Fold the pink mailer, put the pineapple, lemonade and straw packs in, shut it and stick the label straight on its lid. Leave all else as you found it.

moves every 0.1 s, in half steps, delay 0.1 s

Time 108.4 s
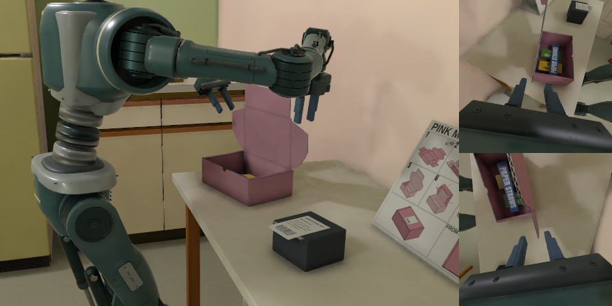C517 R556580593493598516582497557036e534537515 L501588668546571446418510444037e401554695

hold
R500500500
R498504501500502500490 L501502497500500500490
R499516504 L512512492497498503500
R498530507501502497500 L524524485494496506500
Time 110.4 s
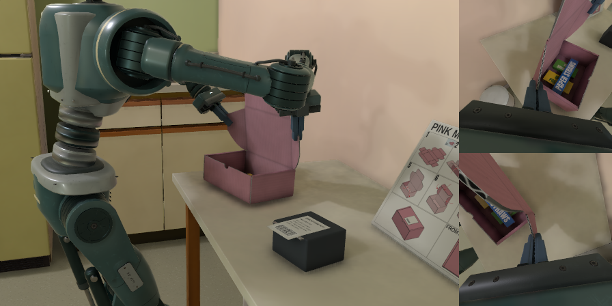C517 R551592592506597523599490513001e532542507 L505597657569566472454510412002e396559694

R485512501507538502500 L499514473497466499500
R485512501507540502500 L499514473497466499500
R485512501507538502500 L499514475496468499500
R486512503507538502500 L500514477495468498500
R487512505507538502500 L503514478495466498500
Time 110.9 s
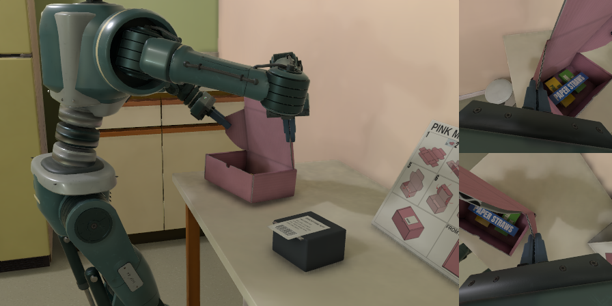C517 R546593592516595525597490478001e531544504 L504598652579561497488511401002e394568689

R487512505507538502500 L505514477495466498500
R487510505507538502500 L505514477495466498500
R487510507507538502500 L505514479492466496500
R490510508508538504500e501504510 L508514480492468496500
R490510508508538504500e501506515 L509514482492466496500
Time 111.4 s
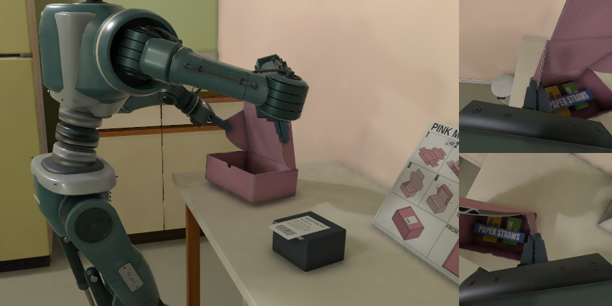C517 R543594593525593525583492445001e530547505 L505599647580555524523508403002e399584676

R490510508508538504500 L510514481492466496500
R491510510510536503500 L511514483492466494500
R491510510510536503500 L509514484492466494500e537530444
R491512510511536500500 L510516486493468492500e532524448
R492516507514532497500 L510520486496470489500e523522451
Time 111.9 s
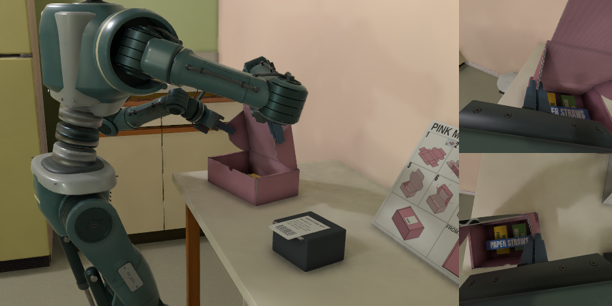C517 R540595596533591523560499420001e530550509 L506600643572550547554502416002e408595660

R491522499517522488500 L504526488502480482500
R491530493520512480500 L500532489510490475500
R492534488521506476500 L497536491514498474500
R493534487520502474500 L495536493515502476500
R496534489518498474500 L496536495517504477500e481500507
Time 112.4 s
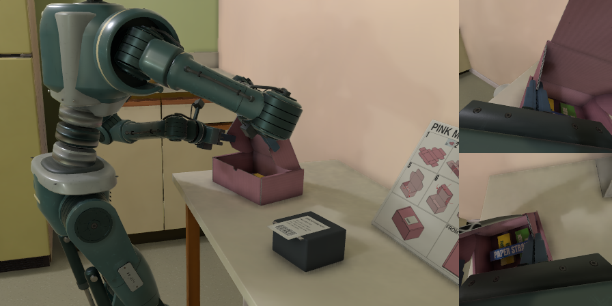C517 R537600595554577534549504413001e527556505 L507605640575525561564496423002e407600652

R498534488516496473500 L497536497518506479500
R500530489513496476500 L499532498515508484500
R501524491509496482500 L500526500512506487500
R502514495505496490500 L500518500504504494500
Re501494497
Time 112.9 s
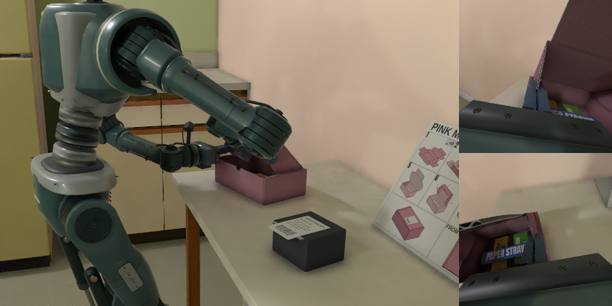C517 R536607592568557546554502416001e521564497 L506611639580499560560498420002e404600653

L500508500497502503500
hold
R500502500501502502518
R497494497501500502500
R488482491499498503540
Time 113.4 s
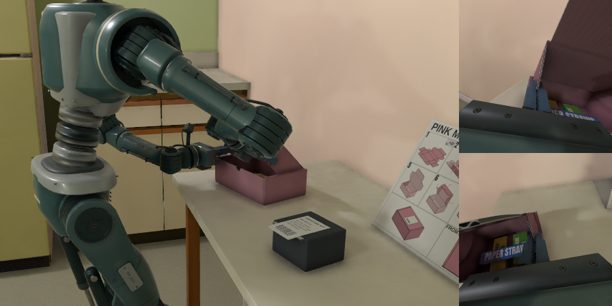C517 R536608592569557545554502416010e521563497 L506611639580498559559498420002e404599653

R476470481499498503540
R472466470496498501535
R495472463485490501500
R527482463475482502500
R545486461471480502500
